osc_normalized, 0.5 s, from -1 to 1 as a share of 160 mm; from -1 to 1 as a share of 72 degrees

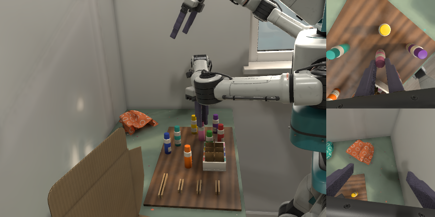R 641 -210 441, 50 0 -87, 0 -100 0, 128. L 482 -33 94, -1 1 -100, -47 -88 0, 21. Base. Camera 95 1050 631, 43 -82 -37, -90 -44 -7

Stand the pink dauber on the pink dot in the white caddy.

[0.000, 0.000, 0.000, 0.000, 0.000, 0.000, -1.00, -0.125, 0.096, 0.517, -0.002, 0.002, -0.003, 0.73, 0.000, 0.000, 0.000]
